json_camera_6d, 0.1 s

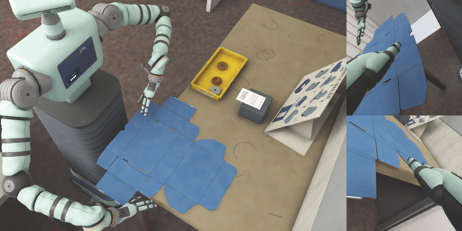R -148 372 1156, 17 45 88, 92 -39 2, 25, tips 47 87 62, 22 121 81, 4 128 86. L -111 -63 1413, -5 55 83, 26 -79 55, 24, tips 46 -87 62, 22 -119 83, 4 -129 86. Base. Camera 2063, 0 -56 -83
{"right": {"position": [-0.148, 0.372, 1.156], "rotation": [-0.348, -0.806, 0.479, 0.922, -0.386, 0.022], "gripper": 0.025, "thumb": [0.047, 0.087, 0.062], "index": [0.022, 0.121, 0.081], "middle": [0.004, 0.128, 0.086]}, "left": {"position": [-0.111, -0.063, 1.413], "rotation": [-0.963, -0.249, 0.104, 0.265, -0.794, 0.547], "gripper": 0.024, "thumb": [0.046, -0.087, 0.062], "index": [0.022, -0.119, 0.083], "middle": [0.004, -0.129, 0.086]}, "base": [0.000, 0.000, 0.000]}

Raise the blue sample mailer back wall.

{"right": {"position": [-0.120, 0.387, 1.174], "rotation": [-0.390, -0.810, 0.439, 0.878, -0.470, -0.088], "gripper": 0.024, "thumb": [0.047, 0.087, 0.062], "index": [0.022, 0.120, 0.082], "middle": [0.004, 0.128, 0.086]}, "left": {"position": [-0.156, -0.040, 1.421], "rotation": [-0.932, -0.337, 0.131, 0.345, -0.719, 0.603], "gripper": 0.024, "thumb": [0.046, -0.087, 0.062], "index": [0.022, -0.121, 0.080], "middle": [0.004, -0.129, 0.085]}, "base": [0.000, 0.000, 0.000]}
